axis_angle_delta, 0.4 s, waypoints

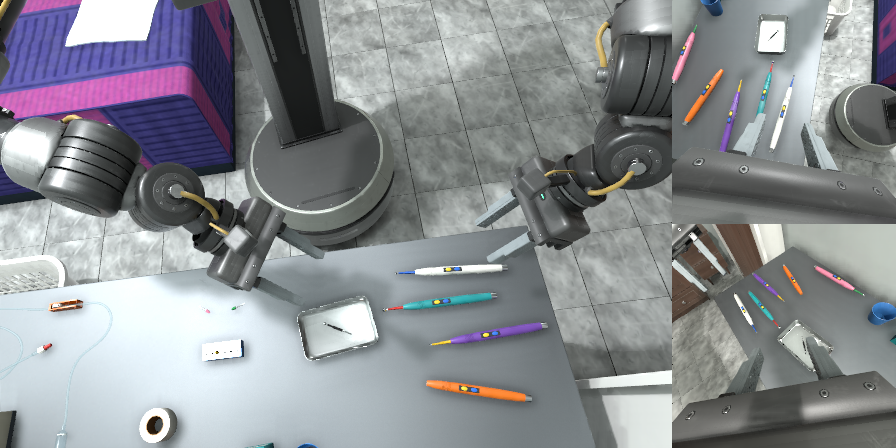R 658 -72 140, 43 58 -69, 81 -59 0, 60. L 672 201 109, 4 -59 -81, -98 14 -14, 51. Camera 838 -17 699, -40 1 -92, 26 96 -10

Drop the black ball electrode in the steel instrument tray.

done
